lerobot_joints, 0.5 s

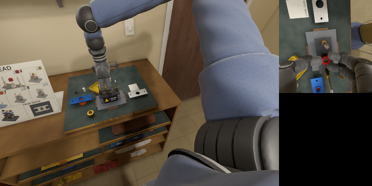R joints 122 38 -121 119 -71 23 12, 640 -199 113, -12 1 -99, -90 43 11, 12, tips 0 -19 159, 15 15 160, -15 15 160. Torso joints 628. Base. Camera 123 -53 587, 58 -41 -70, -57 -82 0
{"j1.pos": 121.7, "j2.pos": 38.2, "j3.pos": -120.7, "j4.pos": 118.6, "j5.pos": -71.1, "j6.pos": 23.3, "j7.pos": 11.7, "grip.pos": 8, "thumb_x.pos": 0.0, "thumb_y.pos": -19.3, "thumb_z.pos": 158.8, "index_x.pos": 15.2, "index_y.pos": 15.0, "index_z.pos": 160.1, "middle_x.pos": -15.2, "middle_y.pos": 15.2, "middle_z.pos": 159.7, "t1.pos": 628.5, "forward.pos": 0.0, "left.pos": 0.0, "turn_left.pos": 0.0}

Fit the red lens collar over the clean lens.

{"j1.pos": 122.0, "j2.pos": 37.3, "j3.pos": -121.4, "j4.pos": 118.5, "j5.pos": -71.2, "j6.pos": 23.0, "j7.pos": 2.3, "grip.pos": 0, "thumb_x.pos": 0.0, "thumb_y.pos": -16.1, "thumb_z.pos": 157.6, "index_x.pos": 15.2, "index_y.pos": 9.2, "index_z.pos": 156.4, "middle_x.pos": -15.2, "middle_y.pos": 12.4, "middle_z.pos": 158.0, "t1.pos": 628.2, "forward.pos": 0.0, "left.pos": 0.0, "turn_left.pos": 0.0}
